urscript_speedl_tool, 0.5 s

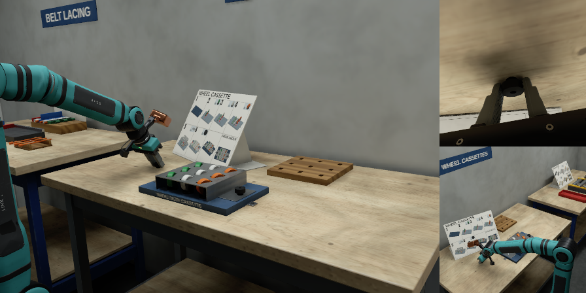R -254 401 1479, 31 85 43, -80 0 60, 30. Camera 420, -1 23 97, 100 4 0

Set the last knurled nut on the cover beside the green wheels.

speedl(in_tool([-0.037, -0.036, -0.106, 0.04, 0.00, 0.06]), a=5)
rq_move(208)
